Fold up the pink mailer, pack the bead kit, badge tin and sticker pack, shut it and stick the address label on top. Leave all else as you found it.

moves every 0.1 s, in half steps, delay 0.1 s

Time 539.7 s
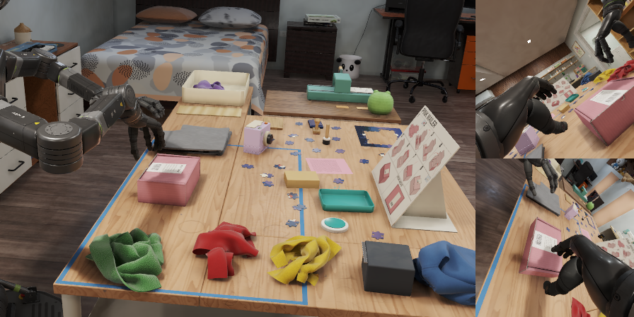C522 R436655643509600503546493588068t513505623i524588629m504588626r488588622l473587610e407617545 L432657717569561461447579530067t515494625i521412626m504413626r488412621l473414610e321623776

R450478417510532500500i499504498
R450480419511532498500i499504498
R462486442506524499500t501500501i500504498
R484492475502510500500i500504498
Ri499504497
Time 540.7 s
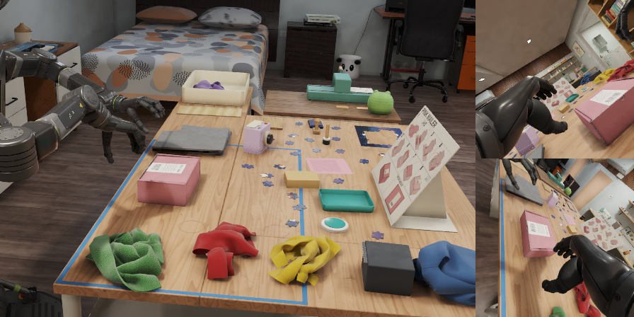C522 R426651624512599509567486573068t515506624i521589625m504588626r488589622l473589609e388614525 L432657717569561461447579530067t515494625i521412626m504413626r488412621l473414610e321623776

hold
hold
hold
hold
hold
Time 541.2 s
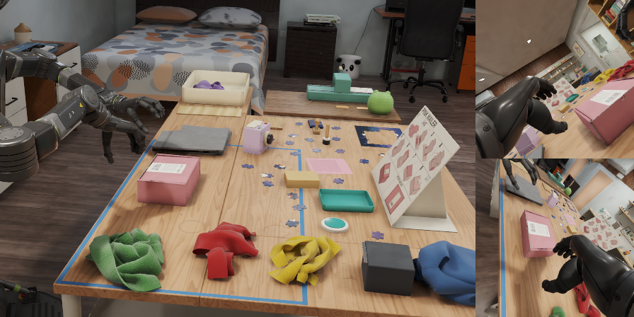C522 R426651624512599509567486573067t515506624i521588625m504588626r488589622l473589609e388614525 L432657717569561461447579530067t515494625i521412626m504413626r488412621l473414610e321623776

done
